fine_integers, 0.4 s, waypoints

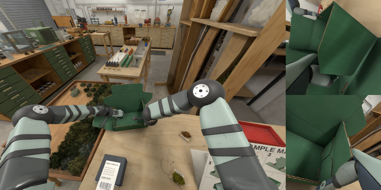R 512 -28 79, 6 15 -99, 96 -27 2, 71, tips 12 -4 105, 15 79 107, 3 80 105, -11 78 102. L 571 178 15, 36 0 -93, -14 99 -5, 0, tips 18 -39 101, 13 -48 105, 2 -40 104, -10 -40 100. Base. Head 0 43. Camera 133 -1 664, 73 0 -68, 0 -100 0
51155,-2775,7912,-24265,-18450,-2187,7085,1187,-383,10507,1539,7933,10692,335,7992,10534,-1051,7764,10208,57137,17799,1490,-2128,27645,-378,0,1754,-3908,10131,1334,-4762,10530,184,-4043,10403,-960,-3989,10047,0,0,0,6,7488

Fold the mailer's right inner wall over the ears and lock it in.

51654,-2397,7956,-24125,-18526,-2061,7412,1262,-527,10542,1731,8351,10585,338,7994,10538,-1056,7774,10210,56171,18263,-793,-2017,28020,-100,0,1558,-5682,9164,1661,-3029,9815,370,-3398,10049,-977,-3942,10022,-2,-1,3,9,7484
